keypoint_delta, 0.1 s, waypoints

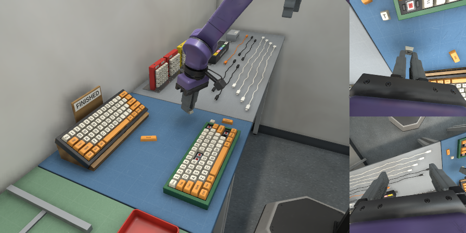R 377 174 870, 0 100 0, -54 0 -84, 94. L 44 433 701, -12 98 14, -75 0 -66, 14. Camera 1320, 0 56 83, 100 0 0

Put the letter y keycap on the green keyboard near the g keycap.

R499500500500500501501500500 L506500469502499482477499490
